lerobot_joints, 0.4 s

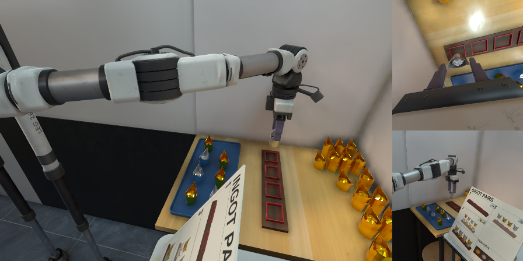R joints -8 94 -100 38 -79 87 48, 865 323 866, 0 0 -100, -3 -100 0, 55. Torso joints 600. Base. Camera 754 -297 1233, -20 83 -53, 98 22 -2
{"j1.pos": -8.5, "j2.pos": 94.3, "j3.pos": -100.3, "j4.pos": 38.4, "j5.pos": -79.4, "j6.pos": 86.9, "j7.pos": 47.8, "grip.pos": 50, "t1.pos": 599.8, "forward.pos": 0.0, "left.pos": 0.0, "turn_left.pos": 0.0}

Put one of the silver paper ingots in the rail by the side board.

{"j1.pos": -8.5, "j2.pos": 92.8, "j3.pos": -100.8, "j4.pos": 38.4, "j5.pos": -80.0, "j6.pos": 85.3, "j7.pos": 47.9, "grip.pos": 50, "t1.pos": 599.7, "forward.pos": 0.0, "left.pos": -0.1, "turn_left.pos": 0.0}
